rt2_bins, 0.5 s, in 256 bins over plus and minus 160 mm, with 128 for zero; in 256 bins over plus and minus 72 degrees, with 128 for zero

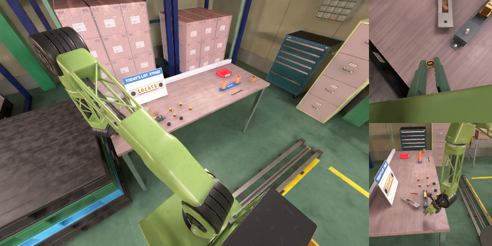R 845 65 62, 49 -44 -75, -66 -76 1, 18. Base. Camera 2 145 886, 53 -42 -73, -62 -78 0

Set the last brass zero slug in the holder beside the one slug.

0 121 74 139 127 126 94 231 128 128 128
